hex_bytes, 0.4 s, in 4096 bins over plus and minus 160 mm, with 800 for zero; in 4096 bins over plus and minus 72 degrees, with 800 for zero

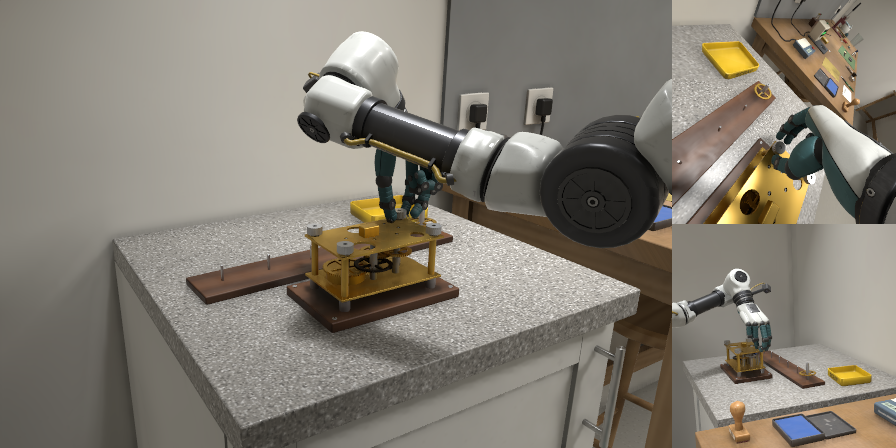R 93 254 805, -1 100 0, 73 1 69, 24, tips 15 27 124, 24 66 126, 6 67 126, -10 40 66, -22 39 60. Base. Camera 1227, 0 32 95, 100 0 0

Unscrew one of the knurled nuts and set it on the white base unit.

8127F87C6800800800DCE80284B7FE80A7A18048007A5800800800800800800800800800800
